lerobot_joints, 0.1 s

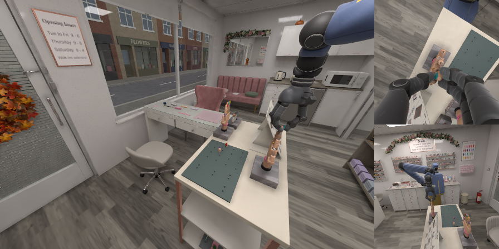R joints 141 30 -128 102 -73 40 52, 742 -210 1144, 0 0 -100, -18 98 0, 8, tips 0 -15 177, 15 16 178, -15 14 177. Torso joints 569. Camera 142 26 1413, 83 30 -47, 34 -94 0
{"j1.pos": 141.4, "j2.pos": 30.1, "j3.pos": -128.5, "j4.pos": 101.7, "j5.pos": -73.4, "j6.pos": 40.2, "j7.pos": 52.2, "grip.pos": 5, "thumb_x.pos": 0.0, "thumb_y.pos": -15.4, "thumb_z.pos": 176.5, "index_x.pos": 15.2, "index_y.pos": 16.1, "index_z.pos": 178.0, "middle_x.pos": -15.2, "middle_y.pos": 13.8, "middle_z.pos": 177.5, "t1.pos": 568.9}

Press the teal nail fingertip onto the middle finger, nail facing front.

{"j1.pos": 141.5, "j2.pos": 29.9, "j3.pos": -129.0, "j4.pos": 101.7, "j5.pos": -73.3, "j6.pos": 40.3, "j7.pos": 48.7, "grip.pos": 0, "thumb_x.pos": 0.0, "thumb_y.pos": -13.0, "thumb_z.pos": 175.6, "index_x.pos": 15.2, "index_y.pos": 14.1, "index_z.pos": 177.2, "middle_x.pos": -15.2, "middle_y.pos": 12.1, "middle_z.pos": 177.2, "t1.pos": 568.9}
